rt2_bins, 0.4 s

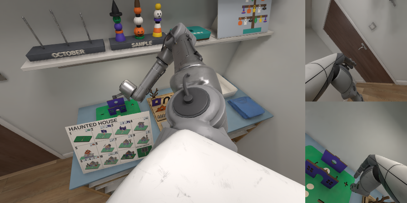R 565 -488 957, 2 -11 -99, 78 -63 8, 8, tips 16 33 134, 17 68 135, 6 47 79, -11 43 71. L 520 354 1042, 46 0 -89, -89 1 -46, 104, tips 9 10 133, 25 -112 135, 6 -113 135, -11 -113 131. Base. Head -58 47. Camera 96 -69 1570, 36 -58 -73, -85 -53 0

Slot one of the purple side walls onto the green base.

0 75 73 128 117 140 128 235 128 128 128 128 128 128 128 128 129 128 128 128 128 128 128 128 128 128 0 128 128 128 128 128 128 128 128 128 128 128 128 128 128 128 128 128
